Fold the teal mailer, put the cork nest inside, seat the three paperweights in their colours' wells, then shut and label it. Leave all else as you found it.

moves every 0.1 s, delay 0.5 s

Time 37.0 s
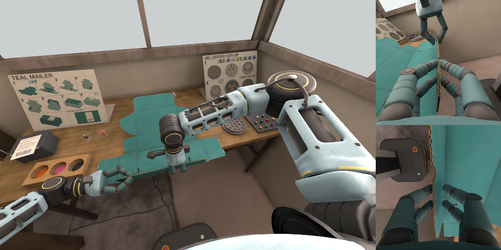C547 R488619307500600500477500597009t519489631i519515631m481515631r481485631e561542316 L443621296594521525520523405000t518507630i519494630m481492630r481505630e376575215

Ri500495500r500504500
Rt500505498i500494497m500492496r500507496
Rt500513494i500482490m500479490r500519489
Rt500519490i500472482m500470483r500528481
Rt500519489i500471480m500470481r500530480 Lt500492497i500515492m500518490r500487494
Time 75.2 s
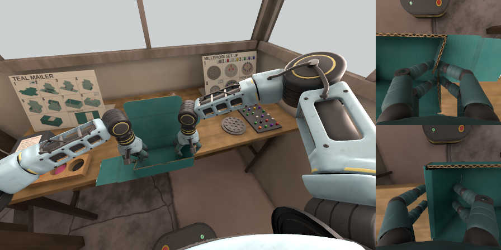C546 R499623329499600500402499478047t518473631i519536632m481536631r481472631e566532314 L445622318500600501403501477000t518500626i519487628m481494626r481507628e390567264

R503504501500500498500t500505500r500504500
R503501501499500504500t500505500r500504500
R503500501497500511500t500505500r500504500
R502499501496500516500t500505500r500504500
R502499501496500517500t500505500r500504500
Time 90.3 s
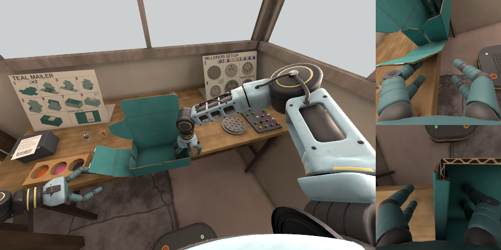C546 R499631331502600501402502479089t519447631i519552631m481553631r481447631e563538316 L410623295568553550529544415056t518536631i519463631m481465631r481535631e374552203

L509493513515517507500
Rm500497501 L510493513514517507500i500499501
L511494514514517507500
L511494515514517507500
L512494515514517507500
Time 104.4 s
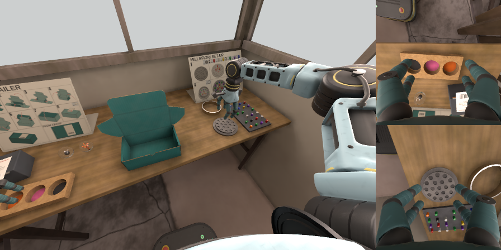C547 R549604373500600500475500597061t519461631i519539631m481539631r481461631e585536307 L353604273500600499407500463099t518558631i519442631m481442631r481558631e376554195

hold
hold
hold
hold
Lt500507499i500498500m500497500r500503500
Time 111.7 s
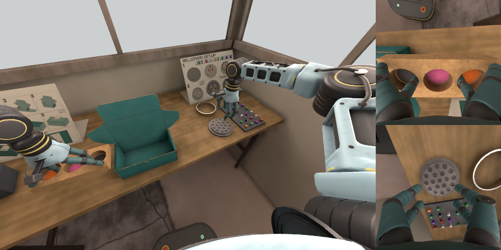C547 R548603373500600500475500597061t519461631i519539631m481539631r481461631e586535307 L405600297499600500407499463112t518592615i519408615m481454634r481545634e372545228

L560503527501501499500
L560503527
L557503526
L541503518
hold
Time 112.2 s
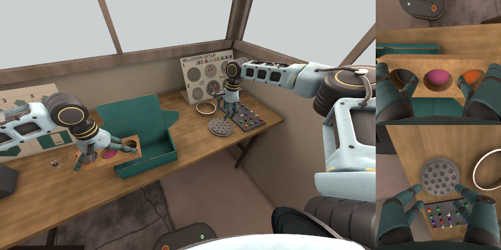C547 R548603373500600500475500597061t519461631i519539631m481539631r481461631e586535307 L429601309499600499407499463112t518592615i519408615m481454634r481545634e381540251

hold
hold
hold
L500499499
hold
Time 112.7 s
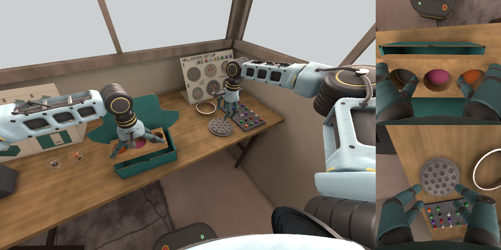C547 R548603373500600500475500597061t519461631i519539631m481539631r481461631e586535306 L453602320499600499407499464112t518592615i519408615m481454634r481545634e396539270

L500500499
L499506501
L498514503
L498523503e503507504
L498530502
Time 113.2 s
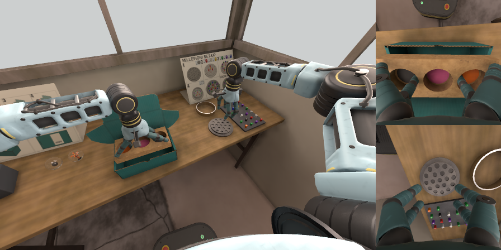C547 R548603373500600500475500597061t519461631i519539631m481539631r481461631e586535306 L455602321500600500407500464112t518592615i519408615m481454634r481545634e397539271

L499534500
L500535498
L500535498
L500534498
L499528499
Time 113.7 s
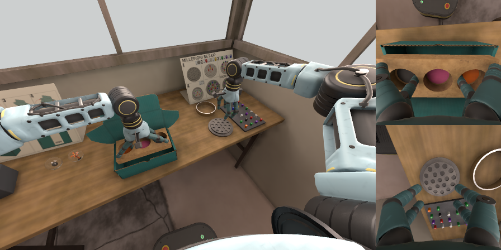C547 R548603373500600500475500597061t519461631i519539631m481539631r481461631e586535306 L455607322500600500407500464112t518592615i519408615m481454634r481545634e398541271

L499520499
L499512499
L500507499
hold
hold
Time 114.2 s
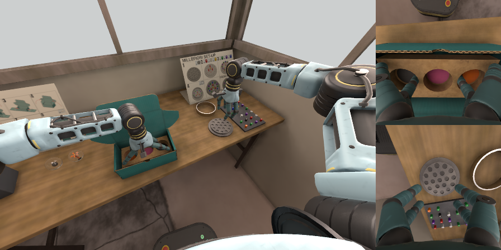C547 R548603373500600500475500597061t519461631i519539631m481539631r481461631e586535306 L455622322500600500407500464112t518592615i519408615m481454634r481545634e399547273

hold
hold
hold
L499500498
L498500498
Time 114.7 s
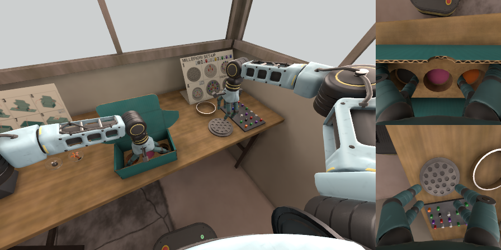C547 R548603373500600500475500597061t519461631i519539631m481539631r481461631e586535306 L454628322500600500407500464112t518592615i519408615m481454634r481545634e399551274

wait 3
Lm500493500r500507500
Lr500508499
Lm500491499r500510499
Lm500490498r500510498
Lr500509498
Lm500496498r500505498
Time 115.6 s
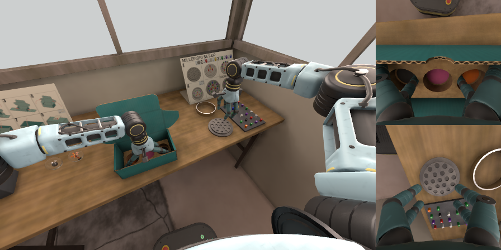C547 R548603373500600500475500597061t519461631i519539631m481539631r481461631e586535306 L454628322500600500407500464112t518592615i519408615m481454634r481545634e399551273

hold
hold
hold
L501479496t500484510i500524514m500504499r500495499e498488498
L502458493t500462516i500538517m500510500r500489500e495479495
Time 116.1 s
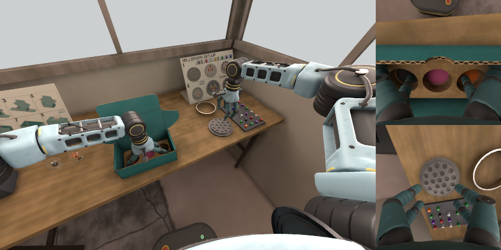C547 R548603373500600500475500597061t519461631i519539631m481539631r481461631e586535306 L454628322500600500407500464112t518592615i519408615m481442633r481558632e399551273

L500441490i500535514m500511500r500489500e492471491
L494440488t500476506i500523506m500511500r500488500
L478452485500498500500t500485501i500515501m500511500r500489500
R499499499 L461467482499495500500t500488500i500512500m500509500r500496500
L447482479499490500500t500488500i500511500m500504500r500496500
L440491479499484500500t500495500i500511500m500504500r500497500e467499458
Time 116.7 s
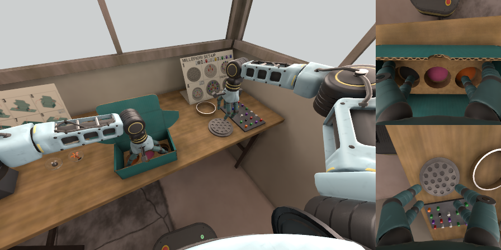C547 R548603372500600500475500597061t519461631i519539631m481539631r481461631e586535306 L454623321500600500407500464112t518577625i519424625m481445631r481554631e398548272

L438496478499480500500t500495500i500505500e469501455
L438497478499479500500t500496500i500505500
L438498479499479500500i500504500m500504500r500496500
L438498480499478501500t500491499i500513499m500513498r500486498
L437499482500478501500t500499500i500501500m500500499r500499500
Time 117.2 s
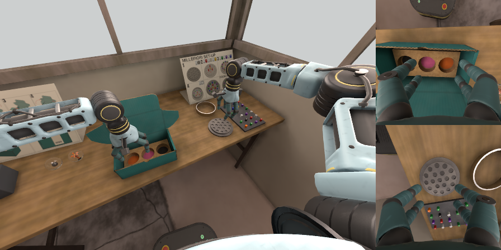C547 R548603373500600500475500597061t519461631i519539631m481539631r481461631e586535307 L444604315500600501409500459076t518545631i519453631m481459631r481542631e388540262

L437499484500478501500t500501500m500497500r500503500
L436500488500478501500
L436501494499478501500
L440503508499478501500e499501495
L444506522499478501500e503497514
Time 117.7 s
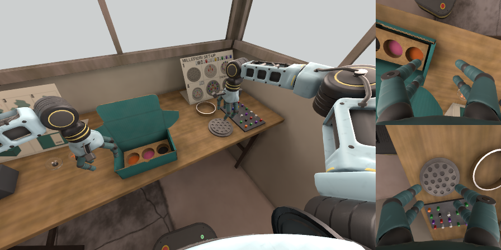C547 R548603373500600500475500597061t519461631i519539631m481539631r481461631e586535307 L418603307501600500424501435059t518538631i519462631m481464631r481536631e376542242

L450508536500478501500e507496531
L455510544500479501500e511499541
L459511547501479501500e516499548
L462510545501480502500e519504550
L473506532502485502500e516502536
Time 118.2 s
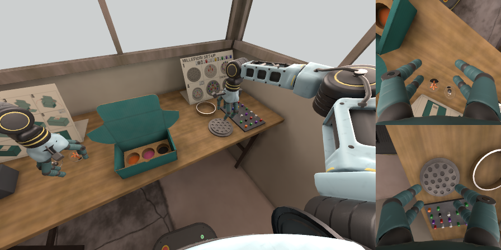C547 R548603373500600500475500597061t519461631i519539631m481539631r481461631e586536307 L391603305501600500449500414061t518538631i519461631m481462631r481539631e373546230

L486502517e509503520
hold
hold
hold
hold
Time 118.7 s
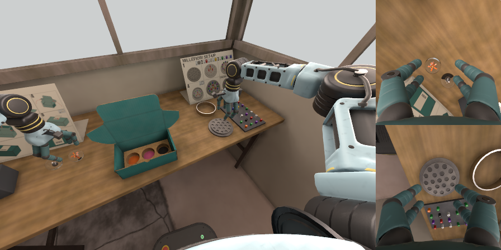C547 R548603373500600500475500597061t519461631i519539631m481539631r481461631e586535307 L372607322501600499478499403061t518538631i519461631m481461631r481539631e378544246

hold
hold
L501499499
hold
hold
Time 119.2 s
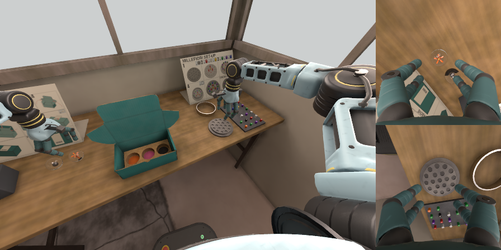C547 R548603373500600500475500597061t519461631i519539631m481539631r481461631e586535307 L368609327500600500485500401061t518539631i519461631m481461631r481539631e380546251

L501516498
L501532497
L500539497
L500536498
L500529499
L501524499
L501515499
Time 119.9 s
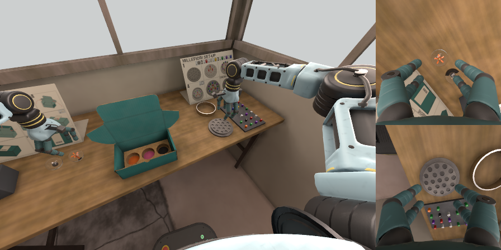C547 R548604373500600500475500597061t519461631i519539631m481539631r481461631e586535307 L369610327500600501485500401061t518539631i519461631m481461631r481539631e380546250

hold
hold
hold
hold
hold
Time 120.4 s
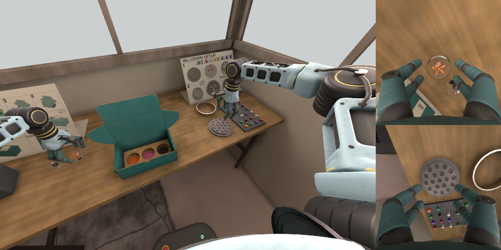C547 R548604373500600500475500597061t519461631i519539631m481539631r481461631e586535307 L369624326500600500485500401061t518539631i519461631m481461631r481539631e380552252

Lt500494500i500506500m500506500r500494500
L500500499t500488500i500512500m500512500r500488500
Lt500488500i500512500r500488500
L501499499t500488500i500512500m500512500r500488500
Lt500488500i500513500m500513500r500488500
Lt500498500i500504499m500504499r500496499
Lt500494497i500511496m500514495r500487496
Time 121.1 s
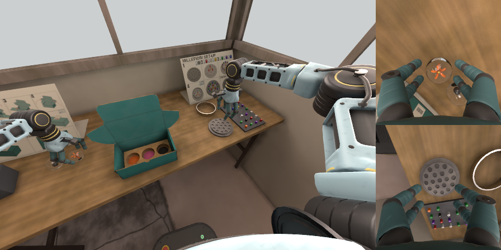C547 R548604373500600500475500597061t519461631i519539631m481539631r481461631e586535307 L369626326500600500485500401060t518538631i519462631m481462631r481538631e380553252

L500498499t500492496i500515494m500518493r500483494
L500493499i500514495m500517494r500484495
L500484498i500512496
L501467498t500491497i500514495m500518494r500482494e500485499
L502451498500498500500i500513496m500517495
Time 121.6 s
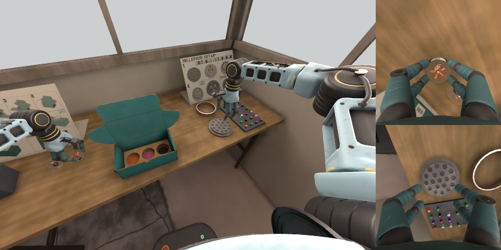C547 R548604373500600500475500597061t519461631i519539631m481539631r481461631e586535307 L369626326500600500485500401032t518524632i519476632m481474632r481526632e380553252

L508442492500495500500t500492498
L514443483500491500500t500491497i500515495m500519493r500481493
L525457471499488500500t500489497i500518494m500522492r500478492
L533472460499487500500t500488496i500519493m500523491r500477491
L540485455499487500500
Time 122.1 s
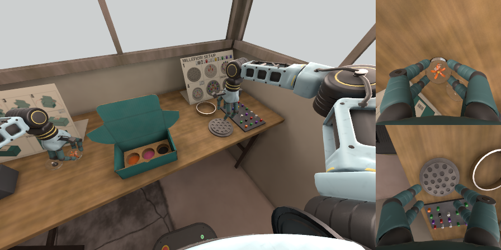C547 R549603373500600500475500597061t519461631i519539631m481539631r481461631e586535306 L369622326500600501485501401029t519523630i519478630m481476631r481525631e380551251

L545492455500487499500
L551496463499487499500t499489497e494501474
L557498473499487499500e498497489
L561499488499487499500e502492507
L563500500499486499500
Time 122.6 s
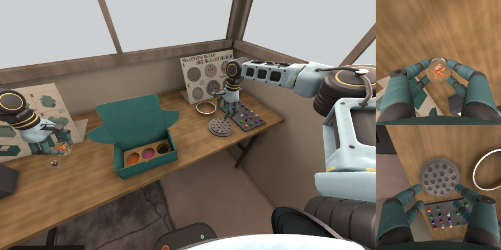C547 R548603373500600500475500597061t519461631i519539631m481539631r481461631e586535306 L374603320499600501495501400028t519522630i519478630m481476631r481525631e376543241

L563501512499486499500
L562503519499487499500
L560505525500489499500
L558506528500490499500
L557507531e529495552
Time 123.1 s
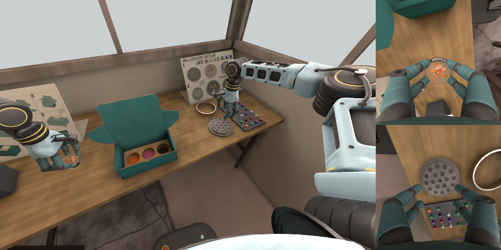C547 R548603373500600500475500597061t519461631i519539631m481539631r481461631e586535307 L396600304499600501516501401028t519522630i519478630m481476631r481525631e373543231

L554507530e531496548
L538505521e524498534
L521502511e513500517
Le504500505
hold
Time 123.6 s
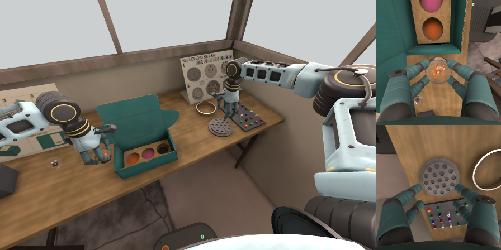C547 R548603373500600500475500597061t519461631i519539631m481539631r481461631e586535307 L422602312499600500533500406028t519522630i519478630m481476631r481525631e380540249

hold
hold
L500516499
L500532499
L500546498
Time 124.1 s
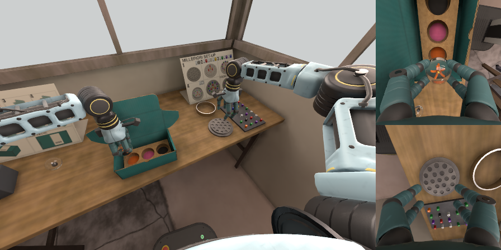C547 R548603372500600500475500597061t519461631i519539631m481539631r481461631e586535306 L436604320499600499536500407028t519522630i519478630m481476631r481525631e388538261

L499546499501500500500
L499537499
L500524499
L500513498
L500506498e501500501
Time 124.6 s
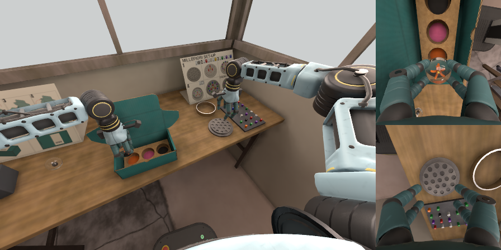C547 R548603373500600500475500597061t519461631i519539631m481539631r481461631e586535307 L436609320500600500536500407028t519522630i519478630m481476631r481525631e388540262

hold
L500500499
hold
hold
L500500499t500495498i500510497m500512496r500488496
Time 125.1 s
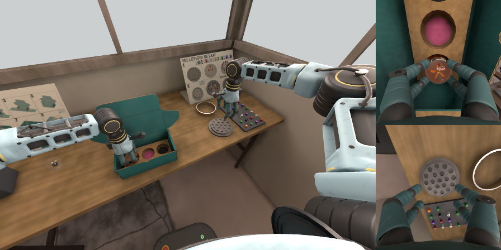C547 R548603373500600500475500597061t519461631i519539631m481539631r481461631e586535306 L436623320500600500536500407028t519522630i519478630m481476631r481525631e389547264

L500501499t500500501i500501500m500501500r500501500
L500500499t500502500i500498500m500498500r500502500
Lt500504500i500496500m500496500r500504500
Lt500511500i500488500m500490500r500510500
L500496498t500517501i500483500m500485500r500515500
L501478495t500513501i500487500m500488500r500511500
L501458492t500506500i500493500m500494500r500505500
L495446487m500499500
